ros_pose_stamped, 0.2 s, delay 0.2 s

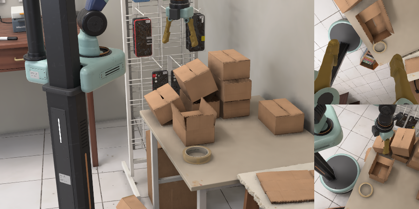R 300 -193 363, 0 0 -100, 0 -100 0, 100. Camera -1269 -1039 834, 80 48 -37, 51 -86 -3
pose: {position: {x: 0.2999, y: -0.1925, z: 0.3633}, orientation: {x: 1.000, y: 0.000, z: 0.000, w: 0.000}}
gripper: {position: 0.1000}

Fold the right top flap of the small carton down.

pose: {position: {x: 0.2940, y: -0.2028, z: 0.3503}, orientation: {x: 0.999, y: -0.035, z: -0.009, w: 0.011}}
gripper: {position: 0.0600}
